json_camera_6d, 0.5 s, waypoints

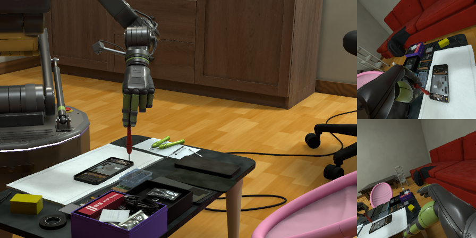R -567 -84 1221, 84 45 30, 31 6 -95, 96, tips 15 -12 123, 21 106 124, 4 106 125, -13 107 122, -28 104 102. L -121 4 1402, -7 98 19, -11 -20 97, 0, tips 13 -41 124, 24 -56 126, 6 -54 125, -11 -43 56, -22 -42 51. Camera 796, 2 -96 -28
{"right": {"position": [-0.567, -0.084, 1.221], "rotation": [0.442, -0.892, 0.093, 0.312, 0.055, -0.948], "gripper": 0.096, "thumb": [0.015, -0.012, 0.123], "index": [0.021, 0.106, 0.124], "middle": [0.004, 0.106, 0.125], "ring": [-0.013, 0.107, 0.122], "little": [-0.028, 0.104, 0.102]}, "left": {"position": [-0.121, 0.004, 1.402], "rotation": [-0.991, -0.043, -0.126, -0.115, -0.202, 0.973], "gripper": 0.000, "thumb": [0.013, -0.041, 0.124], "index": [0.024, -0.056, 0.126], "middle": [0.006, -0.054, 0.125], "ring": [-0.011, -0.043, 0.056], "little": [-0.022, -0.042, 0.051]}}

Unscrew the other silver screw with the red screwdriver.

{"right": {"position": [-0.567, -0.084, 1.221], "rotation": [0.442, -0.892, 0.094, 0.312, 0.055, -0.948], "gripper": 0.096, "thumb": [0.015, -0.012, 0.123], "index": [0.021, 0.106, 0.124], "middle": [0.004, 0.106, 0.125], "ring": [-0.013, 0.107, 0.122], "little": [-0.028, 0.104, 0.102]}, "left": {"position": [-0.124, 0.006, 1.402], "rotation": [-0.911, 0.047, -0.409, -0.410, -0.185, 0.893], "gripper": 0.000, "thumb": [0.016, -0.050, 0.121], "index": [0.022, -0.048, 0.123], "middle": [0.006, -0.052, 0.124], "ring": [-0.011, -0.044, 0.056], "little": [-0.022, -0.042, 0.051]}}
